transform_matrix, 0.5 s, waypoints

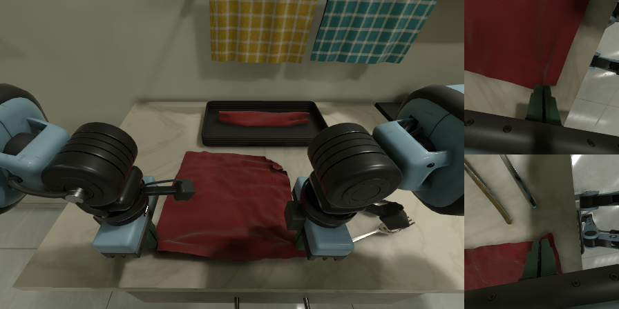R 373 -127 835, 0 -1 -100, -100 1 0, 2. L 377 151 833, 0 0 -100, -100 0 0, 2. Base. Head 0 45. Camera 228 0 1204, 71 0 -71, 0 -100 0
right matrix: -0.011 -1.000 0.002 0.373 -1.000 0.011 -0.007 -0.127 0.007 -0.002 -1.000 0.835; gripper: 0.002
left matrix: -0.001 -1.000 0.005 0.377 -1.000 0.001 0.004 0.151 -0.004 -0.005 -1.000 0.833; gripper: 0.002
base: 0.000 0.000 0.000
head: 0.001 0.784

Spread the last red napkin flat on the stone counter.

right matrix: -0.011 -1.000 0.002 0.359 -1.000 0.011 -0.007 -0.128 0.007 -0.002 -1.000 0.821; gripper: 0.005
left matrix: -0.001 -1.000 -0.003 0.362 -1.000 0.001 0.004 0.152 -0.004 0.003 -1.000 0.820; gripper: 0.005
